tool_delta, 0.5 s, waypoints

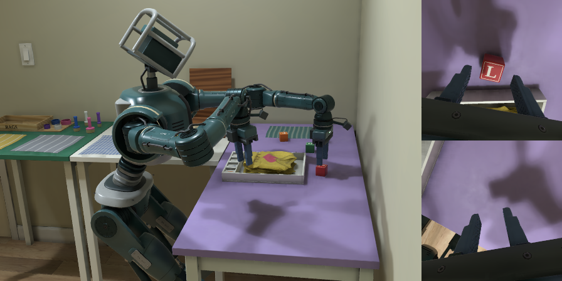R 83 561 1526, 10 99 8, 55 1 -83, 35. L 382 654 1748, 0 100 1, -46 0 -89, 61. Base. Camera 1497, -1 31 95, 100 5 0

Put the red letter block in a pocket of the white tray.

R500500500500500500500 L500500534500500500500 B500500500
